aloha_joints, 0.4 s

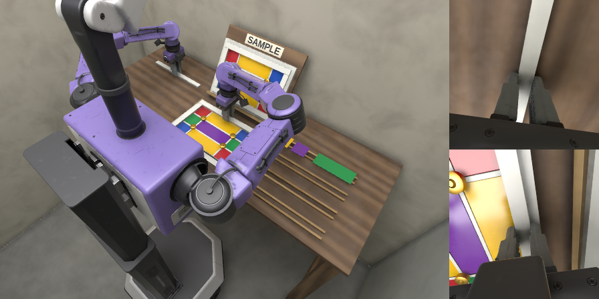R joints 103 5 71 82 -48 -89 7, 479 56 36, -1 0 -100, 100 3 -1, 19. L joints 103 60 62 72 -51 -91 -53, 564 462 17, 0 0 -100, 100 1 0, 19. Torso joints 697. Base. Camera -131 -449 819, 47 40 -79, 65 -76 0
[1.804, 1.043, 1.076, 1.251, -0.890, -1.595, -0.932, 0.20, 1.792, 0.092, 1.236, 1.435, -0.840, -1.548, 0.123, 0.20, 0.697, 0.000, 0.000, 0.000]

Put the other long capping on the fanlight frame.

[1.814, 1.045, 1.077, 1.253, -0.885, -1.609, -0.926, 0.00, 1.791, 0.089, 1.238, 1.422, -0.822, -1.560, 0.116, 0.32, 0.697, 0.000, 0.000, 0.000]
